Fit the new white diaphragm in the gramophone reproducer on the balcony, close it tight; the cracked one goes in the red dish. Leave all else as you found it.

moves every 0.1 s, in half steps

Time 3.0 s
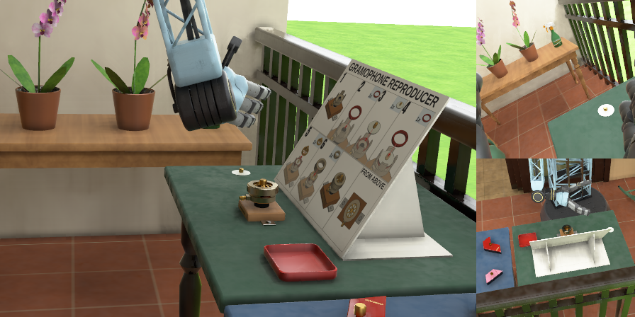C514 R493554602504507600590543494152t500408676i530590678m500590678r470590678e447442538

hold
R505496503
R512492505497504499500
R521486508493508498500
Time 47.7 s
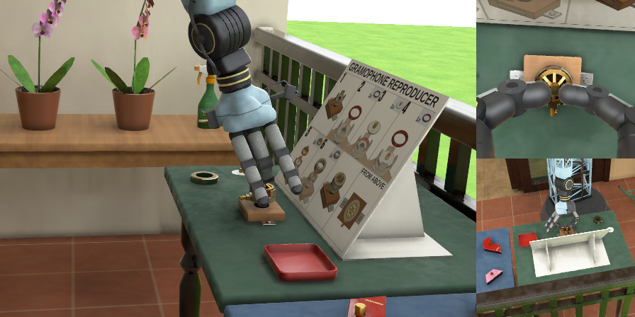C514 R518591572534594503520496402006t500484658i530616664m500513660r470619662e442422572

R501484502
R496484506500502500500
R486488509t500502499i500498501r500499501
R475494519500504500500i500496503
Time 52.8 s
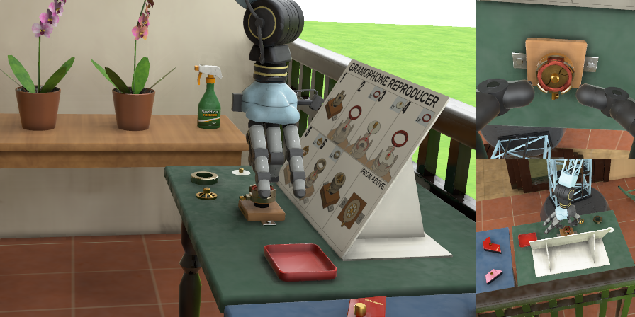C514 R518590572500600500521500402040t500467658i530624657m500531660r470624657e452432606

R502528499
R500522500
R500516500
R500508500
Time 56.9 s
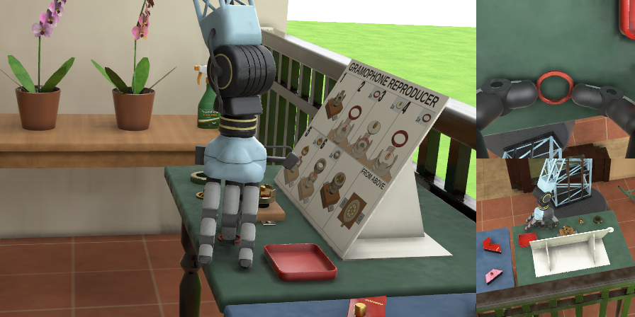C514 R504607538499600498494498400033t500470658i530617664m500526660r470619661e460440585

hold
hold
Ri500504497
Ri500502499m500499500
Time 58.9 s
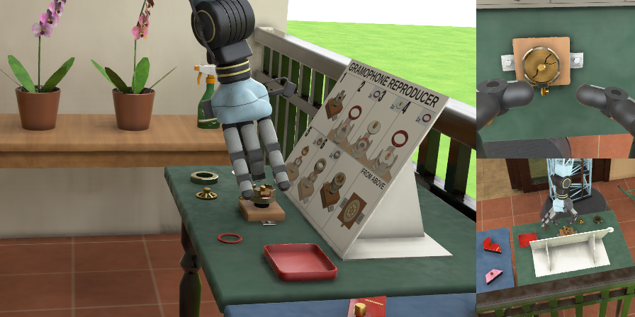C514 R514587569527596500513497401040t500467658i530623659m500530661r470622659e442420586

R507488521503496495500
R506492517
hold
hold
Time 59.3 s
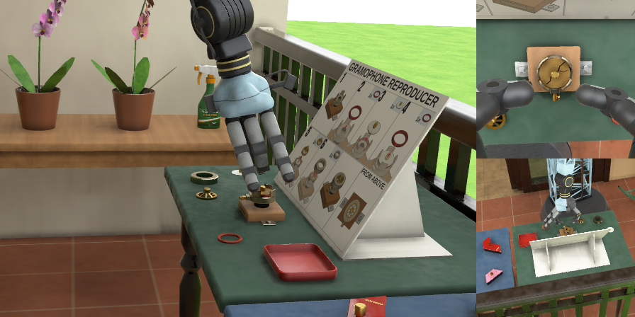C514 R515585572529596502515497401040t500467658i530623659m500530661r470622659e440418585

hold
Ri500503497
Rt500503500i500502498m500498500r500502498
R501504502t500506500m500494500
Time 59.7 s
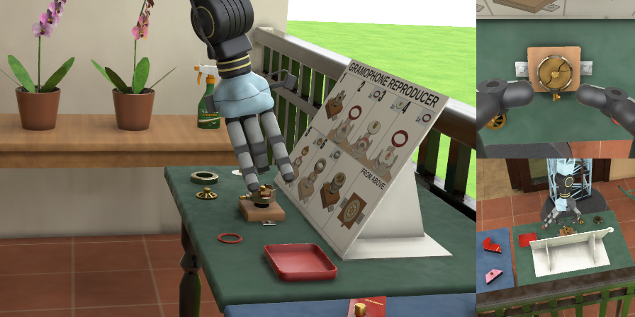C514 R515585572529596502515497401040t500467658i530622659m500530661r470622659e440418585

R503510501t500509500m500491500
R506516500t500511500m500489500r500503497
R510522497t500510500m500493500
R510526497t500508500m500494500
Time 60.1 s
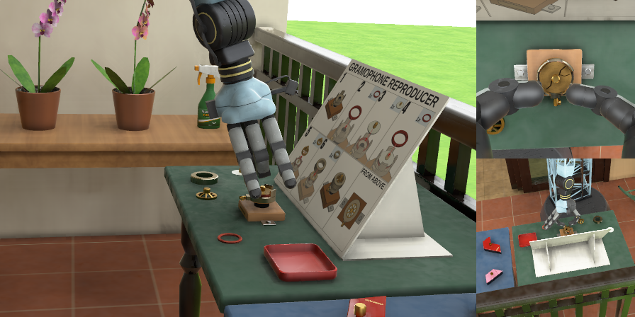C514 R516589572529596502515497401019t500478658i530622660m500520661r470621660e443421584

R508524499t500496499m500498499
R507520502t500498498i500501499m500494497r500502498
R504516501t500499500i500503497m500498500r500504496
R504512499t500504500
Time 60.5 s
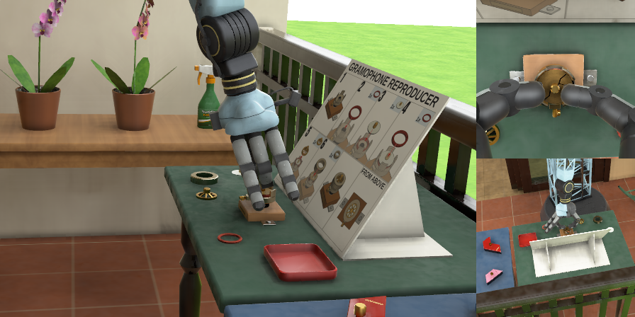C514 R518593572529596502515497401014t500478657i530621660m500515659r470620661e446424582

R502506499t500505500
R501504502t500502499i500503497m500496498r500504496
Rt500501500m500499500r500505496
Rm500499499
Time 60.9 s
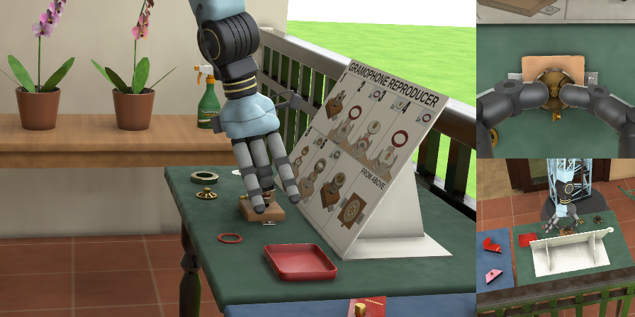C514 R518594572529596502515497401009t500481657i530621661m500513659r470620661e447425581

Rt500502501m500502501r500503497
Rt500501500m500499500r500503497
Rt500505500m500496500
Rt500505500m500495500
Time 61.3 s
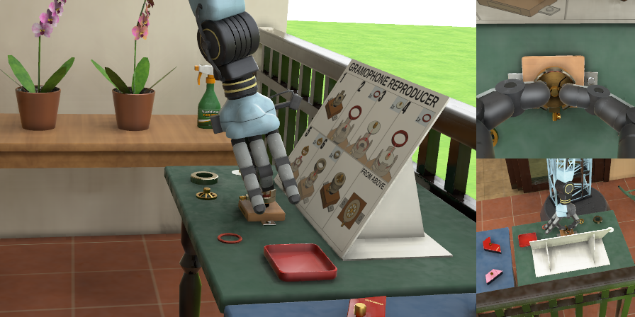C514 R518594572529596502515497401007t500483658i530620661m500513660r470620661e447425581

Rt500505500m500496500
Rt500504500m500495500
Rt500500499i500503497m500497498r500503497
R500500500i500501499r500501499
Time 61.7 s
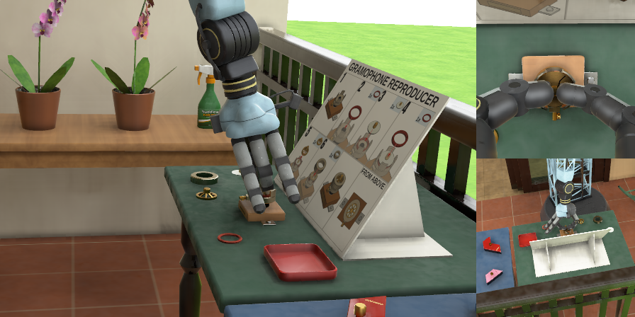C514 R518594572529596502515497401002t500485659i530620661m500511661r470620661e447425581

R500496500t500500498i500500499r500499500
R500490500i500500499
R500484500i500501499m500499499r500501499
R499482498
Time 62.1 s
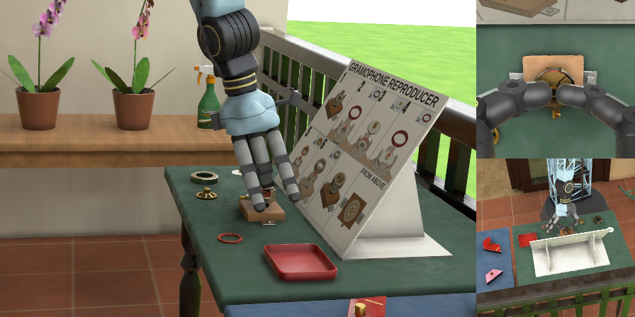C514 R518593572529596502515497401003t500484658i530615665m500510660r470615665e446424582

R500482487500502500500
R501482477498506501500t500502499i500503497m500498499r500503497
R503482463498512501500
R503482451500516500500
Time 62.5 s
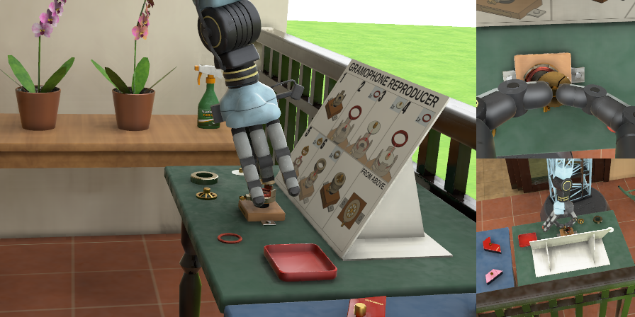C514 R518589568529596500510497401003t500485658i530613667m500511660r470613666e444422584

R504480436500522500500
R506478427498528501500
R506476422498536501500
R505474412498542501500
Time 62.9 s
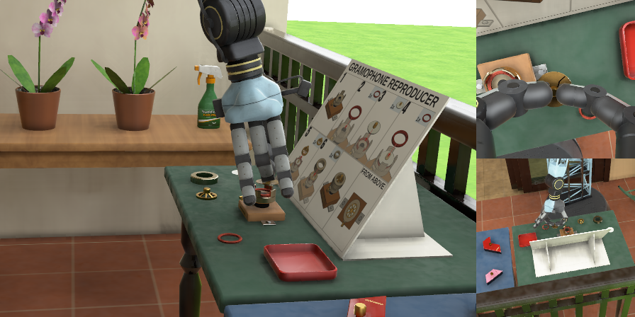C514 R519584552528596494490497401003t500485658i530612667m500511660r470612667e444421587

R505474404498544501500
R507474405498544501500
R507476412496540501500
R505476418496532501500
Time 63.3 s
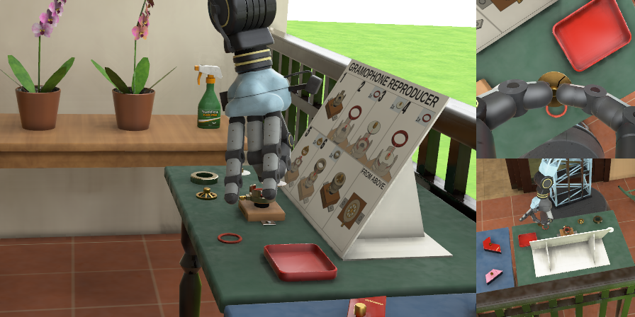C514 R521578532525596486459497409003t500485657i530612667m500511660r470612667e447425593

R504480434498524501500
R504486446498516501500
R503492463498510501500
R501494479
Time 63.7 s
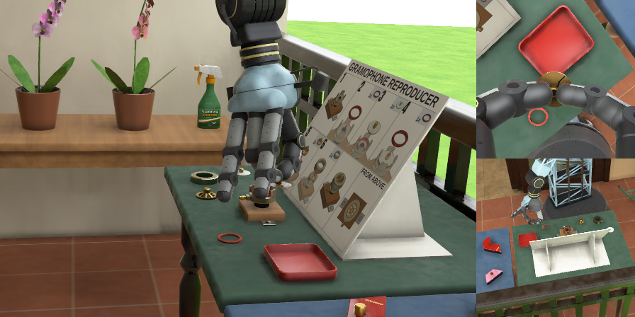C514 R521575520522596482448496415003t500485657i530612667m500511660r470612667e450428593

R500496487
hold
R500500500
hold
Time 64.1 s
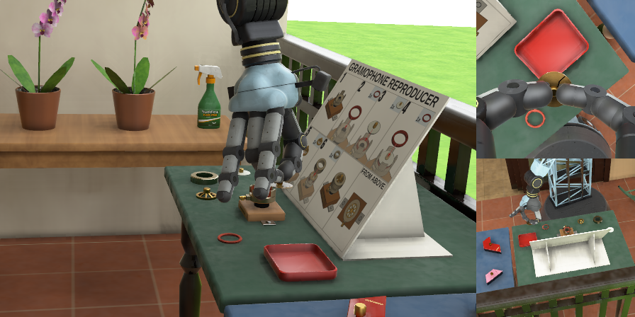C514 R521575519522596481447496415003t500485657i530612667m500511660r470612667e450428593

R500500500
R502508499t500501500i500506495
R507516496i500507495r500506495
R512530492r500507495
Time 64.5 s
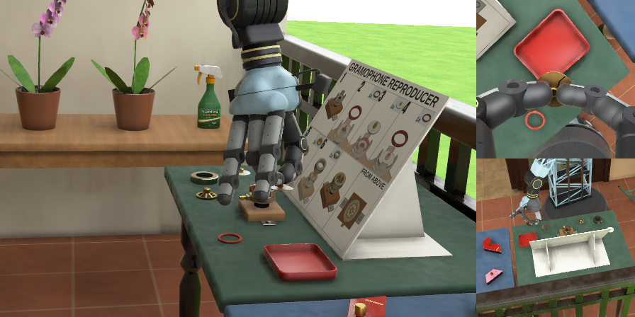C514 R522576518522596481447495415003t500484658i530613667m500511660r470612667e451429592

R518542490i500507495
R522556489r500507495
R525562486m500499500
R525564486
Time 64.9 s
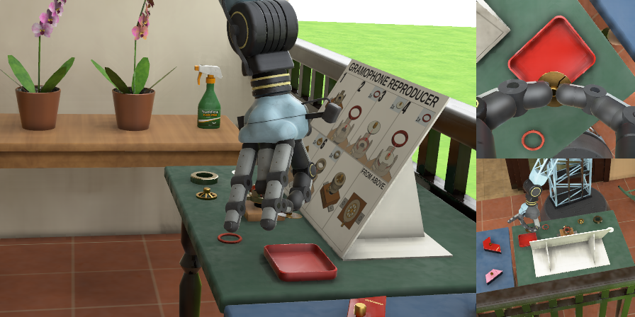C514 R526586516521596481447495415003t500484658i530619662m500510660r470618663e458437588

R521560487
R516552491499500498500r500499500
R512544492m500498499
R509536495r500498501
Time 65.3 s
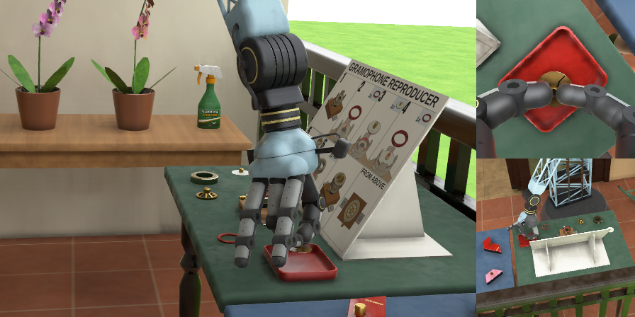C514 R530599513522596481447495415003t500485658i530620662m500511660r470618662e464446583

R503530497
R502520499
R500512500
R500506500
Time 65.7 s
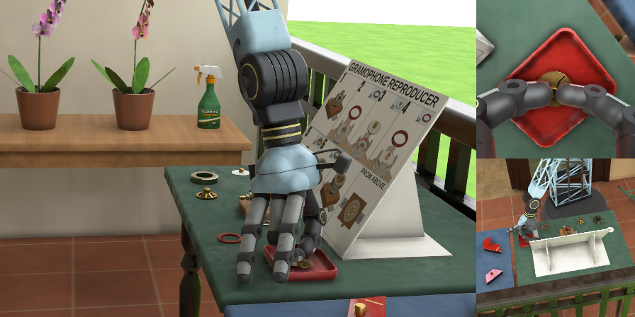C514 R531604513522596481447495415003t500485658i530620662m500511660r470617662e466449581

hold
hold
hold
Rm500499500
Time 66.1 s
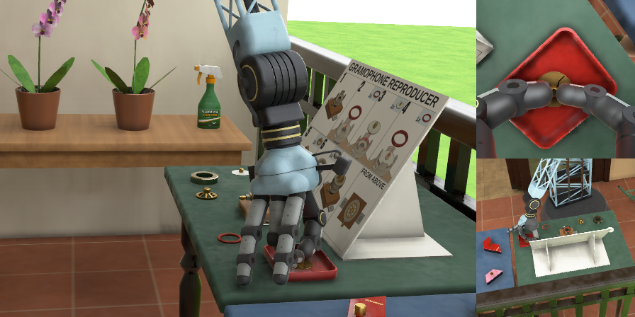C514 R531604513522596481447495415003t500485658i530620662m500511660r470617662e466449581

Rt500500499m500500501
Rt500499500m500501500
hold
R498492501t500497500i500501499m500504499r500502499
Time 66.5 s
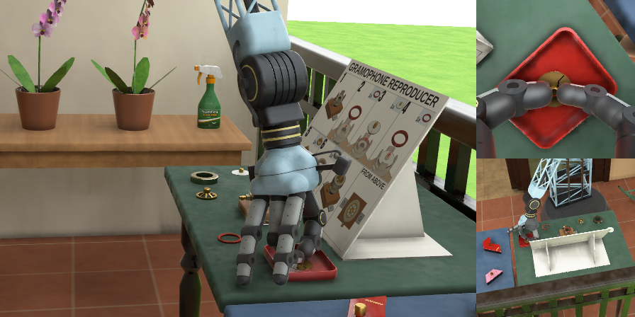C514 R531604513522596481447495415004t500484658i530620662m500511660r470617662e466449581

R498482501t500498500i500503497r500504497
R501468502t500499500i500504496m500503500r500505496
R500460506500498500500r500504496
R494456527500496500500i500503498r500503497
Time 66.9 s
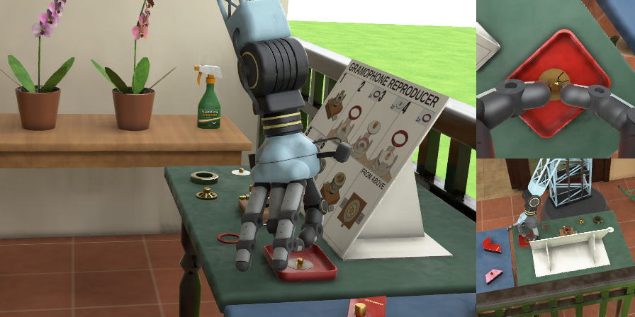C514 R531599513522596481447496415009t500483658i530622659m500514660r470622659e463445583

R487458552500492500500r500502498
R486466580500488500500
R481478597501488502500
R479488605501486502500r500501500
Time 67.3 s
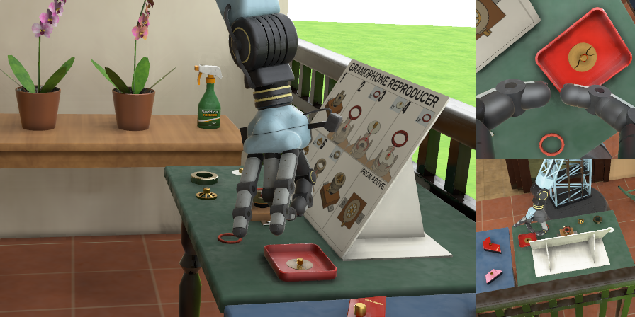C514 R528591529524596483454496411009t500483658i530625657m500515660r470624657e457436591

R478492608500484500500
R477496606500484500500
R477498606503482501500
R479502610503482501500
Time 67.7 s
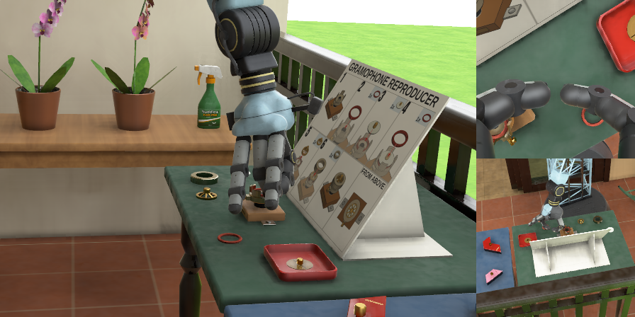C514 R523590552526596486465496406009t500483658i530624657m500515660r470625657e451429599

R478502608501482502500
R480504607501480502500
R478504608503480501500
R479504604502482499500
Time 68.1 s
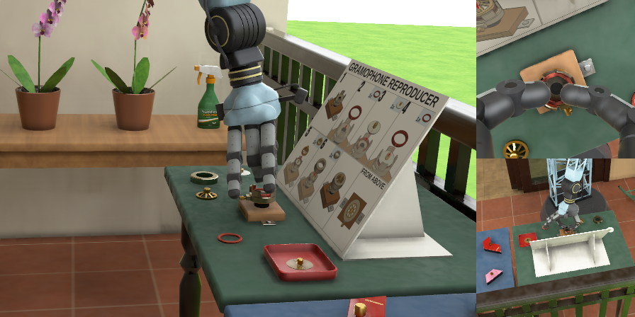C514 R519591573527596490477496403009t500483658i530624657m500515660r470625657e446425608

R478506608500482500500
R478508608501480502500
R481508609501480502500
R479508605502482499500
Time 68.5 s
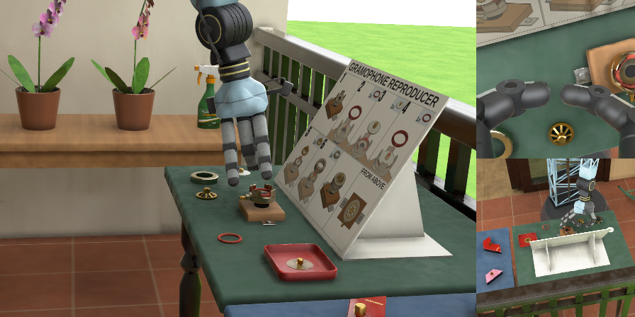C514 R515592596528596494491496400009t500483658i530624657m500515660r470625657e442424617

R478510608502484499500
R479508604501484502500
R481508603501486502500
R482508594500488500500
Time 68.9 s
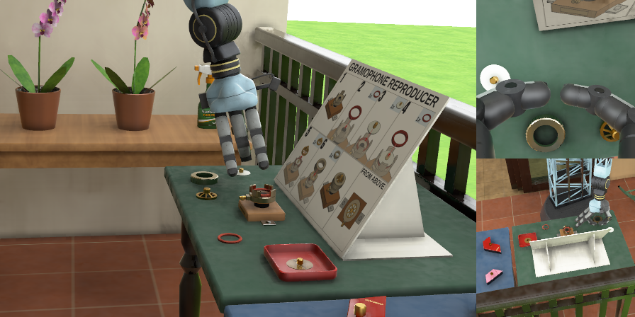C514 R510594621528596498504496400009t500483658i530624657m500515660r470625657e438425629

R483508579500490500500
R487506565502492499500
R490506554502494499500
R493504536
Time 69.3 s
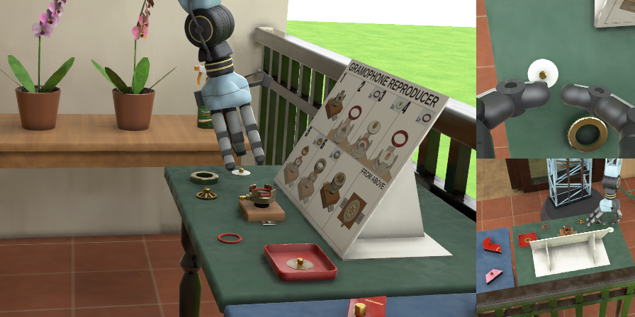C514 R507596636528596500510497401009t500483658i530624657m500515660r470625657e435426638

R494502527
R498500513
hold
hold
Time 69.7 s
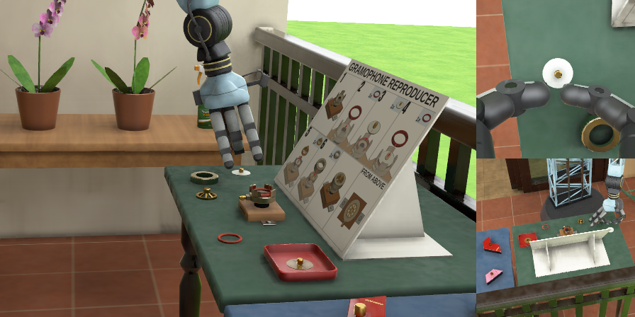C514 R506596640528596500511497401009t500483658i530624657m500515660r470625657e433427641

hold
R501506497
R505514496
R507526496
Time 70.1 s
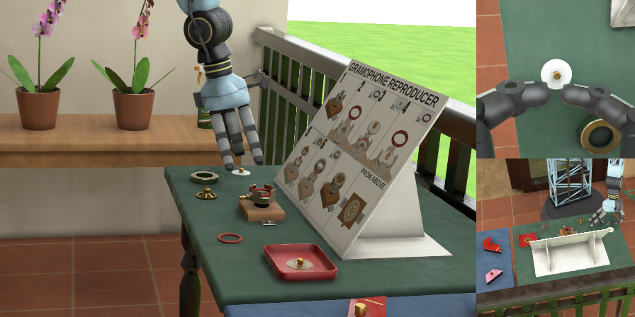C514 R507597639528596500511497401009t500483658i530624657m500515660r470625657e435428640

R509530495500498500500
R509530495
R508524498
R504518499
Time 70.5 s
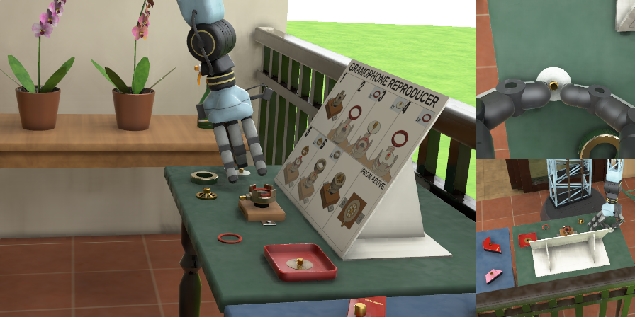C514 R509604638528596500511497401009t500483658i530624657m500515660r470625657e441432638

R504512501
hold
hold
hold
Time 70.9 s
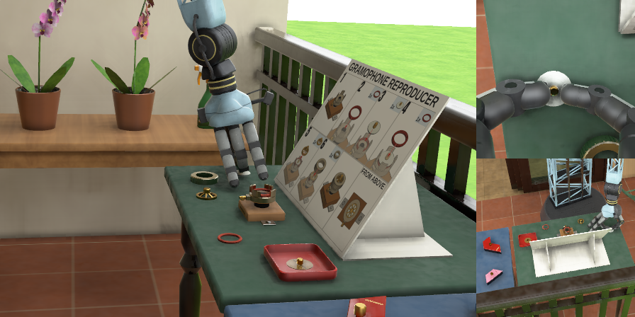C514 R509605638528596500511497401009t500483658i530624657m500515660r470625657e442433637

Rt500502500m500498500
Rt500505500m500495500
hold
Rt500504500m500495500
Rt500499500m500499499
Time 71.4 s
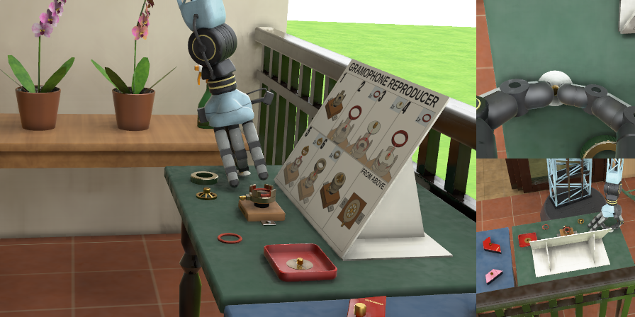C514 R509605638528596500511497401002t500486658i530624657m500512661r470625657e442433637

Rt500500499i500498502m500497498r500498502
R500498500i500496503r500496503
R500490500t500502499i500495504m500497499r500495504
R499480498i500496503r500496503
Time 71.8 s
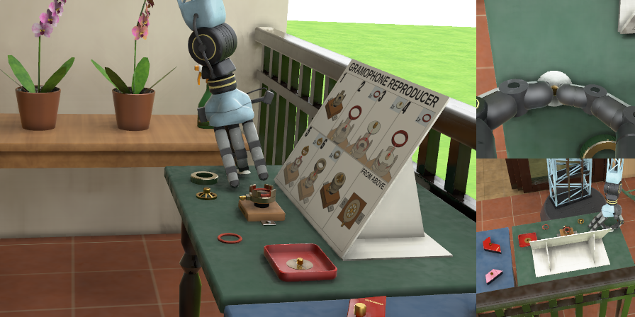C514 R509604638528596500511497401003t500485658i530620661m500511660r470621660e442433637

R501466491i500494505r500494505
R503458478i500494505r500494505
R505458456
R510462432
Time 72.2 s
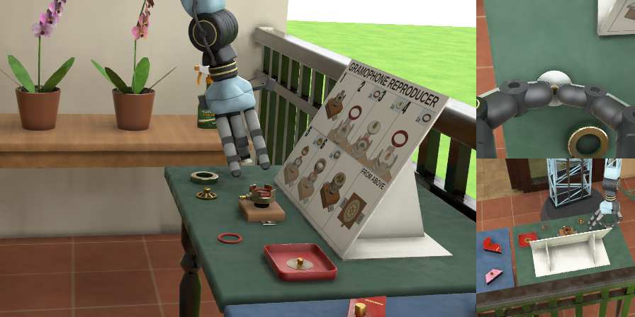C514 R510596634528596500511497401002t500485658i530615665m500511661r470615665e437427635

R513468410501498502500i500500499r500500499
R514472399
R514478393500498500500i500499500r500499500
R515482390
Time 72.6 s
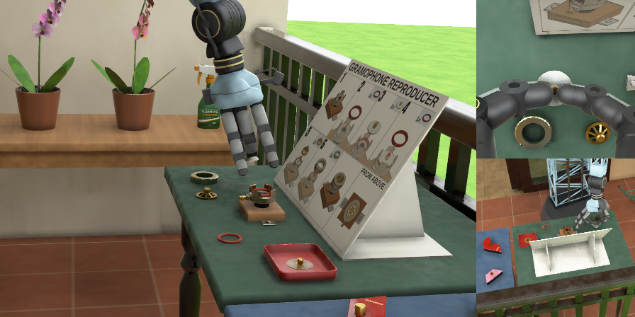C514 R513590613528596500513497401002t500485658i530614665m500511661r470614665e439422618

R515486390500498500500
R516486392
R515490396
R512494406
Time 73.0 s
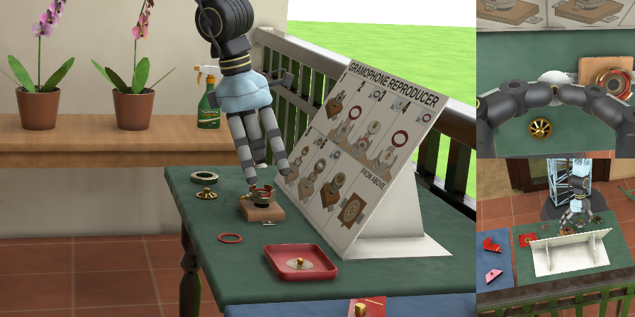C514 R516588590528596501514497401002t500485658i530613666m500511661r470613666e441420599

R511498417500498500500
R509500430
R508508447
R505516463
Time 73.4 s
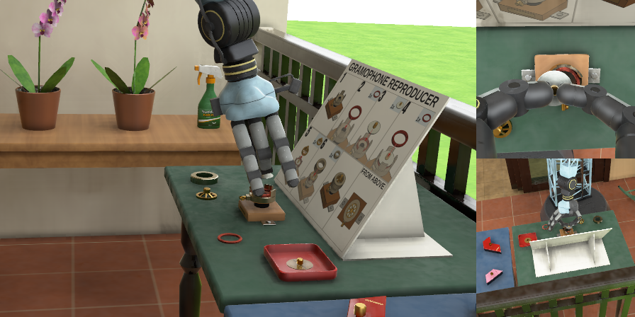C514 R518588574528596501515497401002t500485658i530613666m500511661r470613666e443421587

R503520482
R500518494
hold
hold
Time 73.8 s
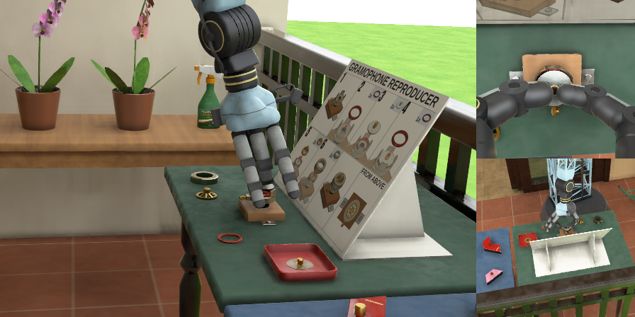C514 R518592572528596501515496401002t500485658i530613666m500511661r470613666e445423584

hold
hold
R501504502
R499506503
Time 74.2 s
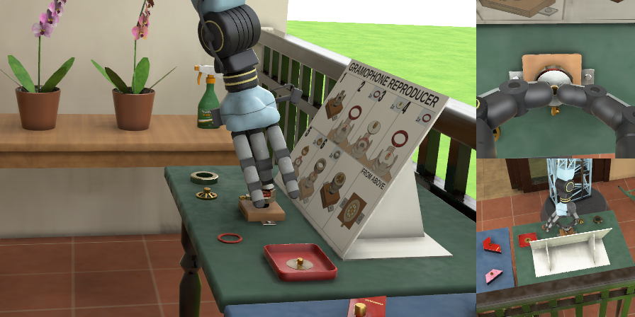C514 R518592572528596501515497401002t500485658i530613666m500511661r470613666e445423584

R500508500
R500506500
R502504499
R503502501
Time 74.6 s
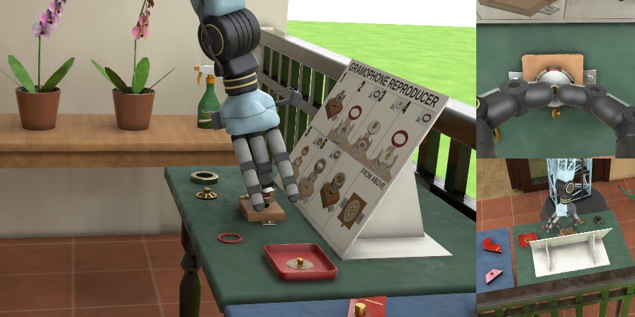C514 R518593572528596501515497401002t500485658i530613666m500511661r470613666e446424583

R501500502
R499500503
R496500501
R496500499
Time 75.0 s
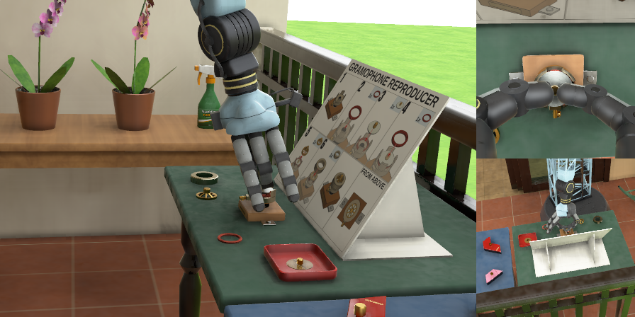C514 R518593572528596501515496401002t500486658i530613666m500511661r470613666e446424583

R497502497
hold
R501502497
R504500499
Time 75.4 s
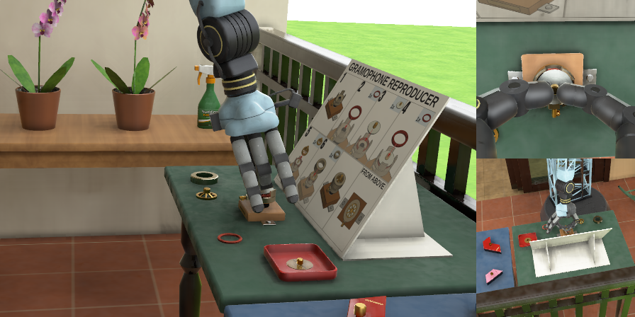C514 R518594572528596501515497401002t500486658i530613666m500511661r470613666e446424582

R502502499
R501504502
hold
R500504500
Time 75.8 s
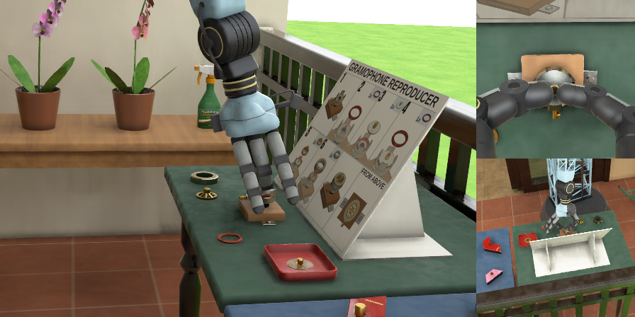C514 R518594572528596501515496401002t500485658i530613666m500511661r470613666e447425582

hold
R500502500
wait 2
Rt500501500m500498499
Rt500500501m500499500
Rt500499500m500501500
R500500500
R500492500t500498500m500502500
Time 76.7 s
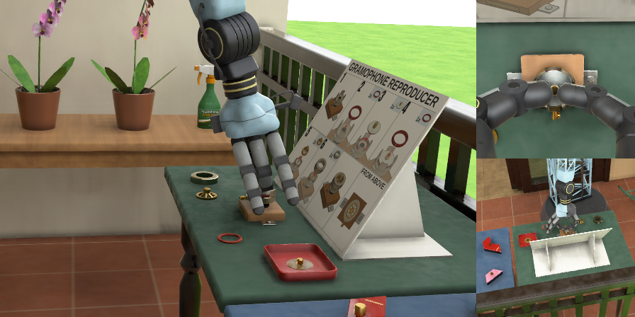C514 R518594572528596501515497401004t500485658i530613666m500512661r470613666e447425582

R500484500t500498500m500502500
R496476495501500502500t500495500i500505497m500506500r500505497
R493476485499502504500t500492500i500508494m500509500r500508494
R488488468500506506500t500490499i500509493m500511499r500509493
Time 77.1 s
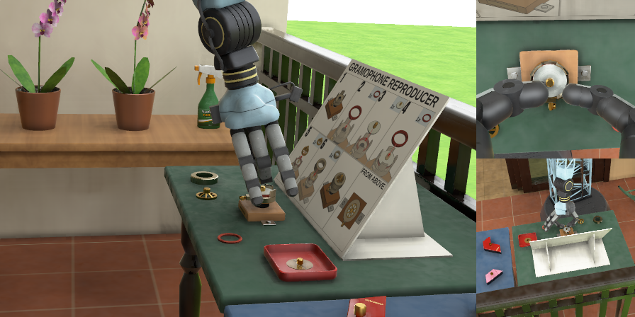C514 R517590570526596500514497401016t500479658i530618662m500519661r470619662e445422585

R482502449499508511500t500488500i500507495m500511500
R474512431499512517500t500489500m500510500r500504496
R469516424500514521500t500493500i500502498r500503498e526526521
R469518424500516521500
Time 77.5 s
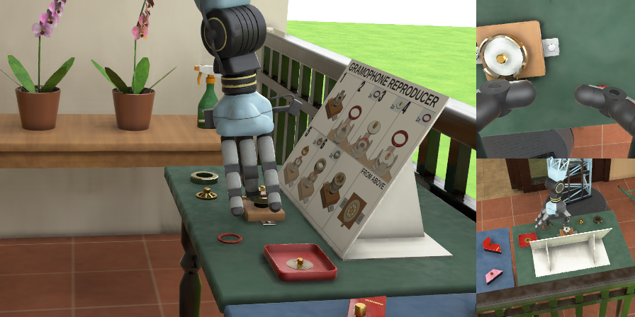C514 R511593555515599499505499400038t500468658i530622659m500529660r470625657e447425587

R472518425500516521500i500503498
R474516433502512518500i500505496
R477516442500510515500i500503497
R481516454501508510500
